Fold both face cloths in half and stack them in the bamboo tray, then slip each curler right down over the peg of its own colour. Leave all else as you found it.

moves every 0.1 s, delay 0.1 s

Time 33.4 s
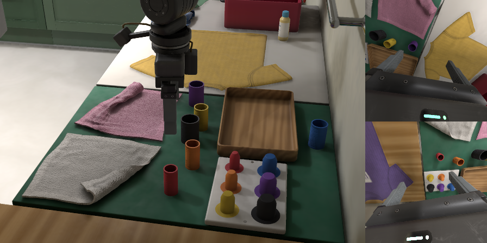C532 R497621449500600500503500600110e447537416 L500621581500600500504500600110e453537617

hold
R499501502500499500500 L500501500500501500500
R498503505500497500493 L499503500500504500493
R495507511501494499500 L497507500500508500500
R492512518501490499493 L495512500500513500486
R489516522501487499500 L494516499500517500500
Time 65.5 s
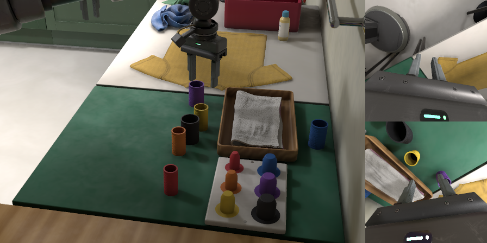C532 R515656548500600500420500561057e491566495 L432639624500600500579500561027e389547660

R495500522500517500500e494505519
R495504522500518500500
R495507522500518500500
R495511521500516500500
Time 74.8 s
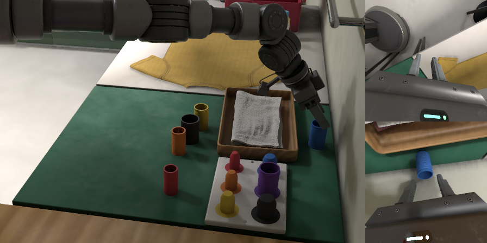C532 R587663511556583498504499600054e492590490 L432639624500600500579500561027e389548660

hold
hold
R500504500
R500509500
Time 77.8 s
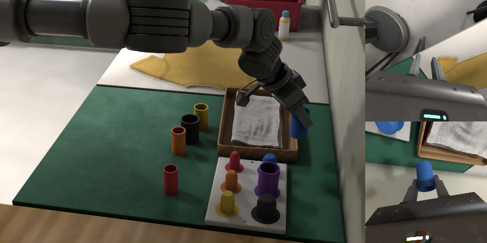C532 R569654496553583520464500593039e492575444 L432639624500600500579500561027e389547660

R470501475500481500500
R471501475500482500500
R474501477500483501500e482497466
R480502483500487501500
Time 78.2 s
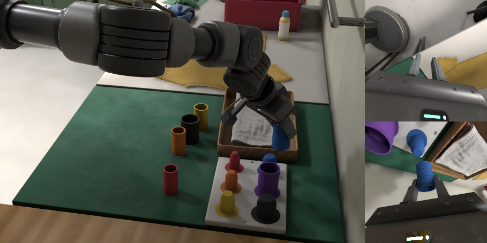C532 R557655486546583533441500581039e484575425 L432639624500600500579500561027e389547660

R487503489500491500500
R493504495500495500500
R497502497
hold
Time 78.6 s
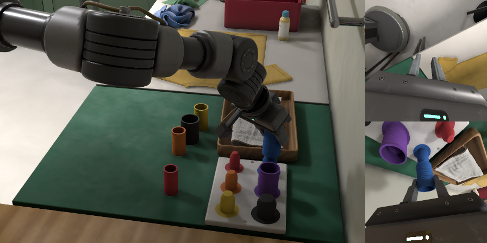C532 R552656482541583538432500574039e480574417 L432639624500600500579500561027e388548660

R500500500
hold
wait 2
R499504500
R499509500
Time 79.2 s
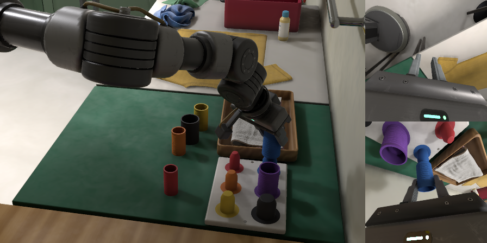C532 R552656482541583538432500574039e480574417 L432639624500600500579500561027e389548660

R499516500
R499520500
R500522500
R500521500
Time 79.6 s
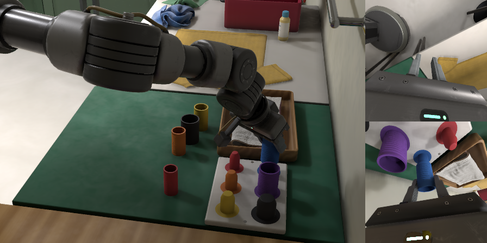C532 R552662482541583538432500574039e480577418 L432639624500600500579500561027e389548660

R500515500
R500510500
hold
R499501500
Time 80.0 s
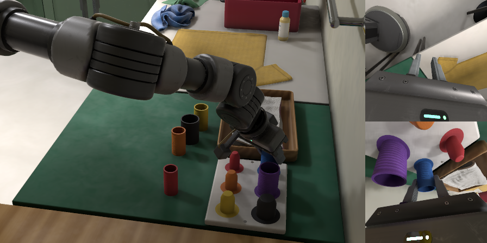C532 R552669482541583538432500574039e481581420 L432639624500600500579500561027e389548660

hold
hold
hold
R500500500500500500511
hold
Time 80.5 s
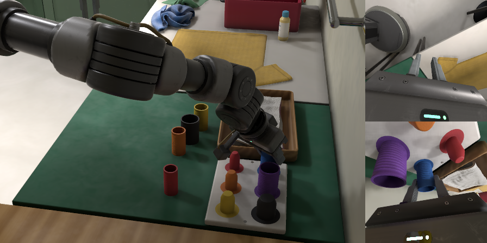C532 R552669482542583538432500574039e481581420 L432639624500600500579500561027e389548660

hold
R500498500
R500493500
R500486500
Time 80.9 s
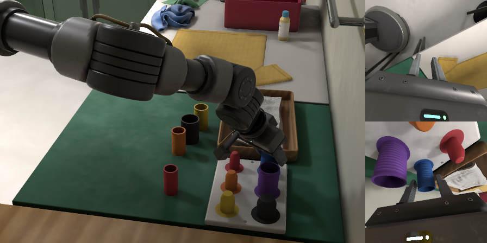C532 R552668482541583538432500574050e481581420 L432639624500600500579500561027e389548660

R500474500e497486496 Le500499500
R500464500e496482494
R500456500e494480492
R499456501500500501500e495482494
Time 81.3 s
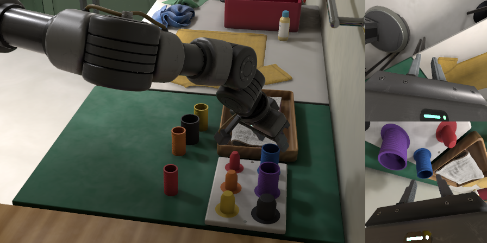C532 R552657482542583538433500574050e480576418 L432639624500600500579500561027e389547660

R495466506499500502500e499482501
R491478513497500503500e505485510
R482491524494500506500
R476498534492500509500
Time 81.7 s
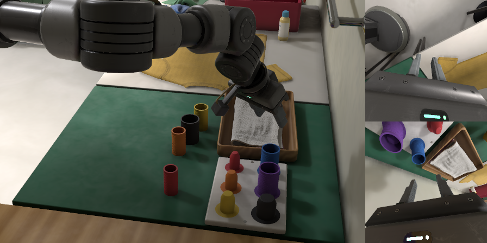C532 R549644485539585536433500574050e479569417 L432639624500600500579500561027e389547660

R470501540491500510500
R468501543490500510503e519483547
R467501543490499511500e518483553
R467501542490499511500e516486557
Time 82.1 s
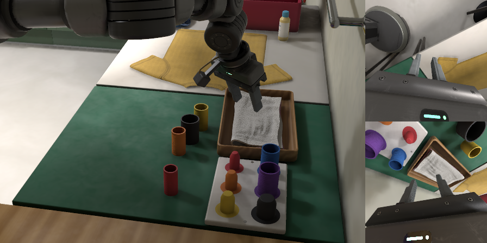C532 R537645502527593524433500574050e486563432 L432639624500600500579500561027e389547660

R467505542490500511500e513490558
R468511541490500511500
R470521538491500510500
R473529535492500509500
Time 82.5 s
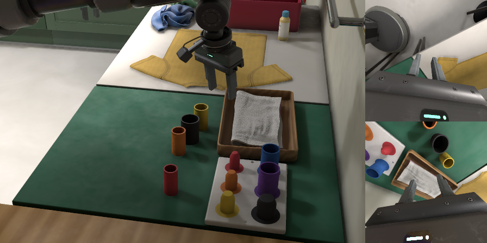C532 R524648519511599511432500574053e492559455 L432639624500600500579500561027e389547660

R477532529493500507500
R481530525494500506500
R487522517496500504500
R491514511498500503500
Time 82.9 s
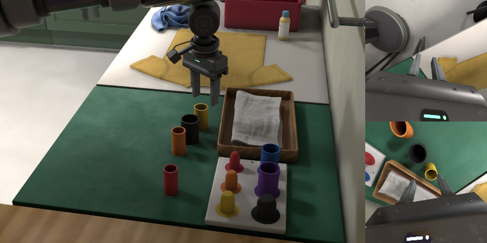C532 R515660531502600501433500574053e494566475 L432639624500600500579500561027e389547660

hold
R498502501
hold
hold
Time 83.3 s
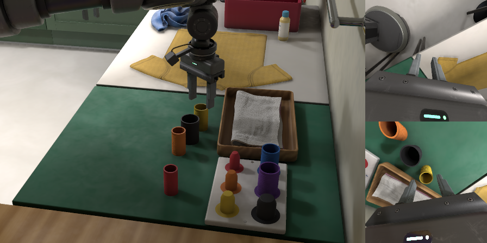C532 R514663532500600500433500574053e494569480 L432639624500600500579500561027e389547660

R500499500
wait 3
R500504500
R501509500
R501516500
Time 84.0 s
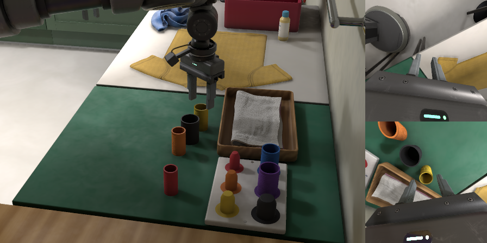C532 R514664533500600500433500574053e494569480 L432639624500600500579500561027e389547660

R501519500e500508505
R500518500e500507505
R500512501500499500479e500506504
R500507500e500507501
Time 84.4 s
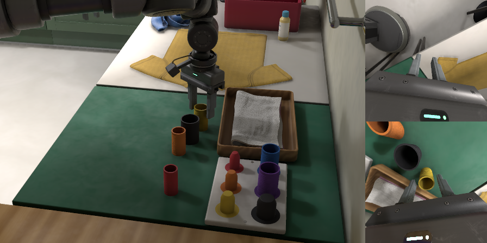C532 R514671533500600500432500574053e494572482 L432639624500600500579500561027e389547660

Re500503500
hold
hold
hold
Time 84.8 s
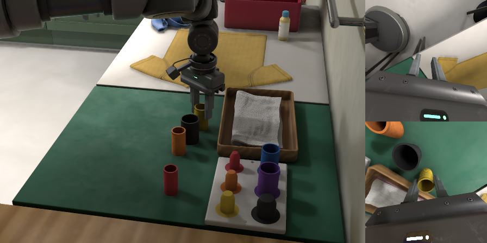C532 R514672532500600500432500573036e494574482 L432639624500600500579500561027e389547660

R500500500500500500494
hold
R500500500
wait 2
R500494500
R500485500
R500471500
R500459498
